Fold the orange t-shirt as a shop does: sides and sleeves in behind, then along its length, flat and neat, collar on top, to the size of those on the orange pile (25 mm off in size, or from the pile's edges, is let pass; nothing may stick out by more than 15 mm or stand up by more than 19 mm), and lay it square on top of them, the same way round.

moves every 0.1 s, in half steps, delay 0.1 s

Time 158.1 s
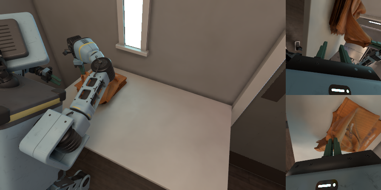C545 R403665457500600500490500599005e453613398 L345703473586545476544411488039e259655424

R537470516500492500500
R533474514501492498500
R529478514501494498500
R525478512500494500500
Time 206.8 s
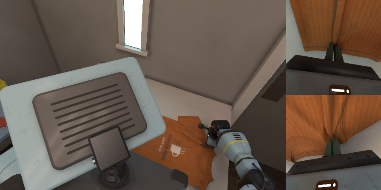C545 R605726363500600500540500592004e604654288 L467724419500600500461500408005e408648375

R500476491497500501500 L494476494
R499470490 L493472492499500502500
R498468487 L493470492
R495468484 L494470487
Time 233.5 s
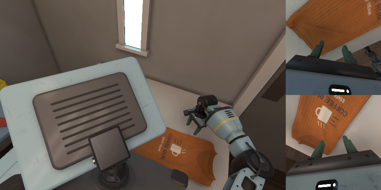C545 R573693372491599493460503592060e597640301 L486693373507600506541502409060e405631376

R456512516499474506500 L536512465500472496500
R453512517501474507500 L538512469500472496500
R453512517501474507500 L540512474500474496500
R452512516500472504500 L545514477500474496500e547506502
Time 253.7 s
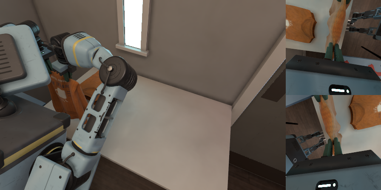C545 R405634400478597511546500589007e478580347 L377632414516598492455500411007e300612412

B501522501
B501520501
B501517501
B501513501
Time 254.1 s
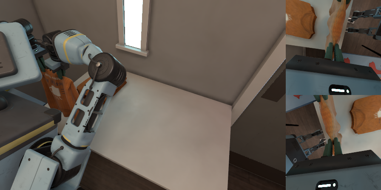C545 R395634404478597511545500589007e469580351 L368632418516598492455500411007e291612415

B501510501
B500508500
B500506500
hold
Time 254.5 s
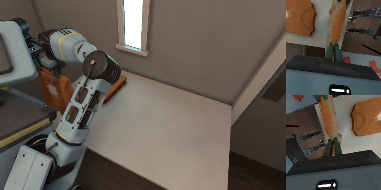C545 R391634407478597511545500589007e464580353 L364632420515598492455500411007e286612417

hold
hold
hold
hold
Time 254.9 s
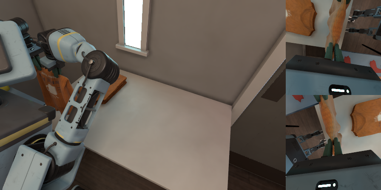C545 R390634407478597511545500589007e464580353 L363632420515599492455500411007e285612418

hold
hold
hold
hold
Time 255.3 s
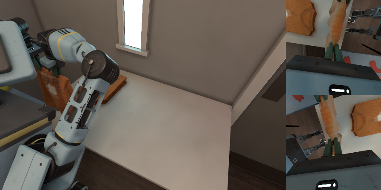C545 R390634407478597511545500589007e464580353 L363632420516598492455500411007e285612418

hold
hold
hold
hold
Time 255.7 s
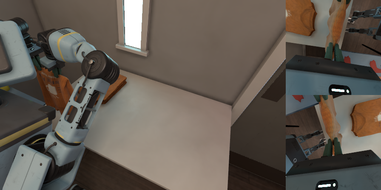C545 R390634407478597511545500589007e464580353 L363632420515598492455500411007e285612418

hold
hold
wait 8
R504506500 L504506500
R509512500 L508512502
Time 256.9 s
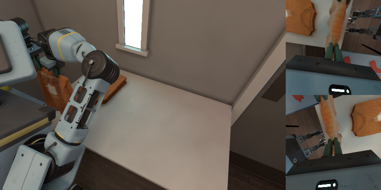C545 R390634407478597511545500589007e464580353 L363632420515599492455500411007e285612418

R512516502 L511516501
R514518503497500501500 L512518502497500501500
R516522504 L515522506
R516524509 L515524511
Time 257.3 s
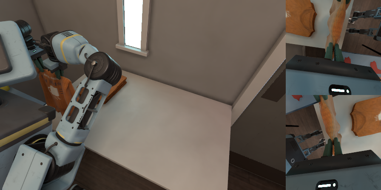C545 R393637407478597510545501589007e466582354 L365636421515598492455499411007e287613418

R515526513497500501500 L515526513497502501500
R513526517 L515526518
R514524524497502501500 L516526525497500501500
R515524527 L516524528497500501500
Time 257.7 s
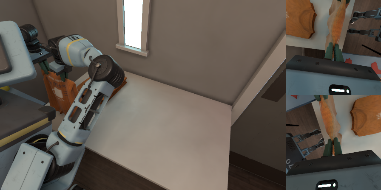C545 R396642410477597508545503589007e468586356 L369641424515598490455498411007e290616420

R517522530496500502500 L515522529497500501500
R516522532 L516522532496500502500
R516522532497500501500 L516522532
R516522532497500501500 L516522532499500502500
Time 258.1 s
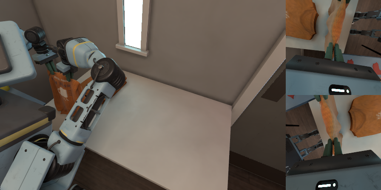C545 R399648416476597506545505589007e468591359 L372646430513598487455494411007e294619422

R516522532 L515522529e520502505
R514522531499502502500 L515522529497500501500
R515522529499502502500e493514512 L515522529
R515524529499500502500 L517524530
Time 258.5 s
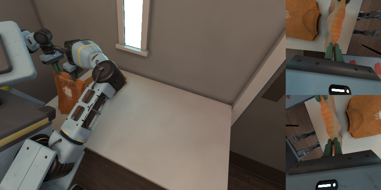C545 R403653423475597505545507589007e467596362 L375651437512598485455493411007e298620423

R514524531499500502500 L515522529499500502500
R515524529 L515524529
R515522529497500501500 L514524531
R515524529 L515524529498502499500
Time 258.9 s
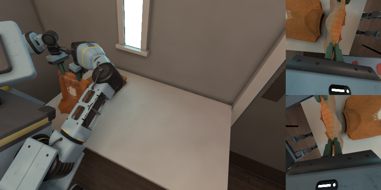C545 R406658430474597504545509589007e465600365 L379657444511598484455491411007e304623424

R514524531 L515524529497500501500
R514524531 L515524529
R515524529500502500500 L515524529
R515524529 L515524529
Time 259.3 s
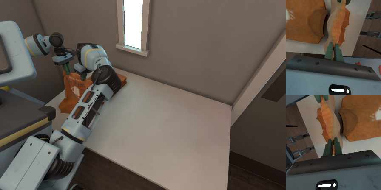C545 R409663437474597502545510589007e463605369 L382662450511598483455489411007e309625424

R514524528 L515524529
R515524529 L514524531
R515524529 L515524529
R514524528 L515522529
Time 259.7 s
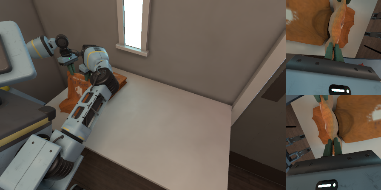C545 R413668443474597502546510588007e459611372 L385667457511598483455489411007e316627425

R513522526 L515520527
R511518525 L512520523
R510516522 L510518519
R508514518 L509514517
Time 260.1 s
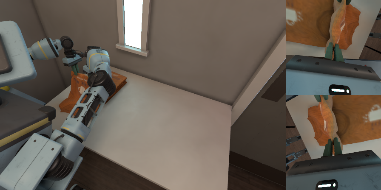C545 R415673449474597502546510588007e455616375 L388672463511598483455489411007e323629424

R508512514 L507512516
R506510510500500500500 L506510513
hold
hold
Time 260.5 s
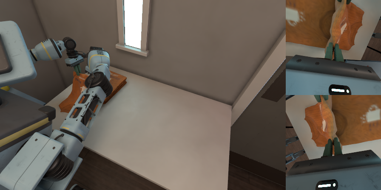C545 R417676452474597502546510588007e451619376 L390675466511598483455489411007e327630423

hold
hold
hold
hold
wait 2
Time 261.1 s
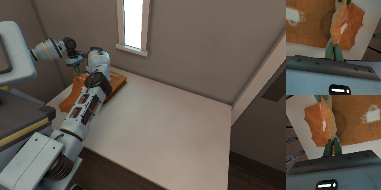C545 R417676452474597502546510588007e451619376 L390675466511598483455490411007e328630423

R498500499 L499500497 B501500500
R498500496 L498500495e492494502 B502500500
R498500495 L497500494 B503499500
R498500492 L497500494 B504499500
R496498491 L496500491 B505500500
